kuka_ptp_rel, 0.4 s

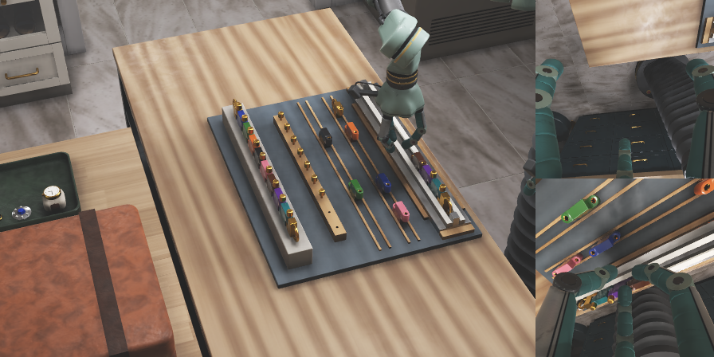R joints 93 59 -94 117 -121 105 16, 433 -291 998, 0 3 -100, -99 -14 -1, 21, tips 0 -18 147, 16 9 147, -16 9 146. L joints 112 30 -92 87 -114 123 -74, 520 153 1175, 0 0 -100, 0 -100 0, 142, tips 0 82 147, 71 -41 147, -71 -41 147. Torso joints 410. Base. Camera 1487 592 2136, -46 -57 -67, -77 64 -2

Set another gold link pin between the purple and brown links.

R: PTP_REL {A1 -0.36, A2 -7.81, A3 -1.60, A4 -21.28, A5 1.32, A6 -1.13, A7 -13.02}
L: PTP_REL {A1 0.04, A2 0.11, A3 0.07, A4 0.26, A5 0.01, A6 0.01, A7 0.16}
